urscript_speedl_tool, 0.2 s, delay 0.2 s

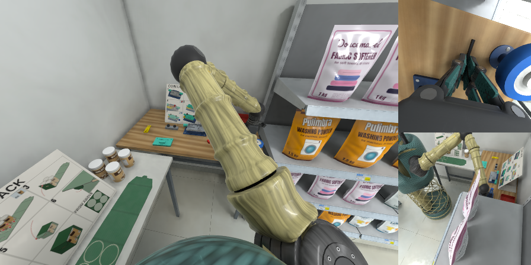R 321 585 660, 0 100 0, -21 0 -98, 7. Base. Head -30 38. Camera 602, 0 61 79, 100 0 0

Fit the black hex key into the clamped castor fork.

speedl(in_tool([0.001, 0.000, -0.067, 0.00, 0.00, 0.00]), a=5)
rq_move(255)
set_base([0.000, 0.000, 0.00])
set_head([0.00, 0.00])
